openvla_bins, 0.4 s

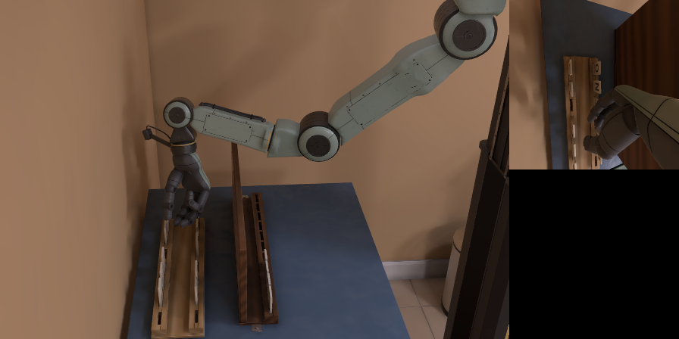R -199 119 1606, -30 92 -25, 55 38 74, 27, tips 19 33 148, 31 79 150, 8 79 150, -13 48 80. Camera 1060, 0 -86 -50

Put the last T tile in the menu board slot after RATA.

136 137 142 127 213 105 61 128 128 128 128 128 128 128 128 128 128 128 128
